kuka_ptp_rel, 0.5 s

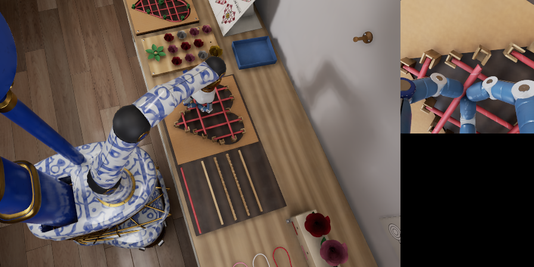R joints -10 22 17 90 -2 78 27, 448 186 60, -17 1 -98, 98 0 -17, 4, tips 0 -14 132, 5 5 132, -7 5 131. Torso joints 286. Base. Camera 258 -270 1092, 15 31 -94, 95 -29 6

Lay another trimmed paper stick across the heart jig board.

PTP_REL {A1 -0.26, A2 0.41, A3 0.09, A4 0.95, A5 -0.01, A6 -1.48, A7 -0.09}
GRIP(0.0)
